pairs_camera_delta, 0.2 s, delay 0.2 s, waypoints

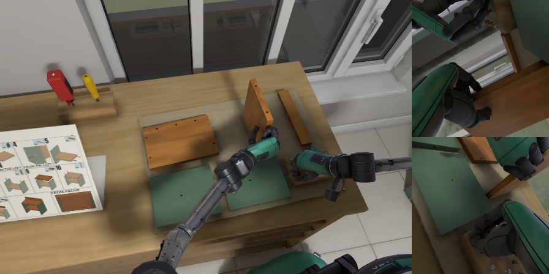R 292 121 879, 0 51 86, -74 -58 34, 1, tips 15 38 125, 24 54 126, 6 53 126, -10 40 66, -21 40 59. L 178 -22 864, 8 -74 67, -100 -8 4, 14, tips 15 -26 124, 15 -66 126, 6 -43 73, -10 -40 65, -21 -39 59. Base. Camera 880, 1 -50 -87

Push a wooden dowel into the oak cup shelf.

R: position x=+0 y=-6 z=-10 grip=-1 thumb thumb_x=+0 thumb_y=+2 thumb_z=-1 index index_x=+0 index_y=-1 index_z=-1 middle middle_x=+0 middle_y=+0 middle_z=-1 ring ring_x=+0 ring_y=+0 ring_z=-1 little little_x=+0 little_y=+0 little_z=+0 | L: position x=+0 y=+0 z=+0 rotation rx=+0.1 ry=+0.1 rz=+0.0 grip=-1 thumb thumb_x=+0 thumb_y=+0 thumb_z=+0 index index_x=-1 index_y=-1 index_z=+0 middle middle_x=+0 middle_y=+0 middle_z=+1 ring ring_x=+1 ring_y=+0 ring_z=+1 little little_x=+0 little_y=+0 little_z=+1 | base forward=+1 left=+0 turn_left=+0.0
